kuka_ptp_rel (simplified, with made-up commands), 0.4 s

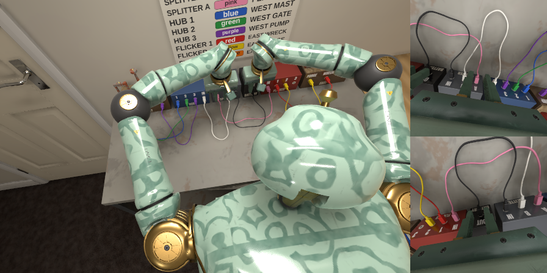R joints 129 19 -105 79 -108 95 -150, 647 -87 83, 18 0 -98, 0 100 0, 24. L joints 134 16 -106 85 -105 96 -144, 612 58 105, 17 0 -99, 0 100 0, 24. Torso joints 135. Base. Camera 96 128 692, 51 2 -86, -13 -99 -9

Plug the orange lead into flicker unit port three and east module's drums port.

R: PTP_REL {A1 2.58, A2 1.88, A3 0.71, A4 5.07, A5 0.43, A6 1.66, A7 2.28}
